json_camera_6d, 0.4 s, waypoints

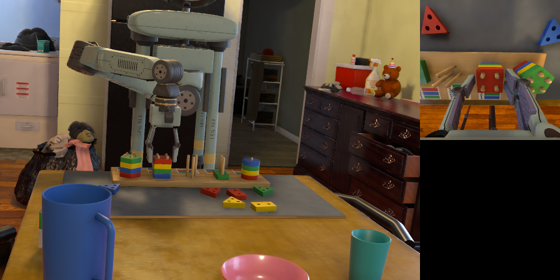R -140 46 1521, -8 98 20, -97 -3 -24, 60. Base. Camera 451, 8 -98 -20
{"arm": {"position": [-0.140, 0.046, 1.521], "rotation": [0.225, 0.212, -0.951, -0.971, -0.035, -0.238], "gripper": 0.060}, "base": [0.000, 0.000, 0.000]}

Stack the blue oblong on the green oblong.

{"arm": {"position": [-0.139, 0.024, 1.516], "rotation": [0.225, 0.214, -0.951, -0.971, -0.035, -0.237], "gripper": 0.060}, "base": [0.000, 0.000, 0.000]}
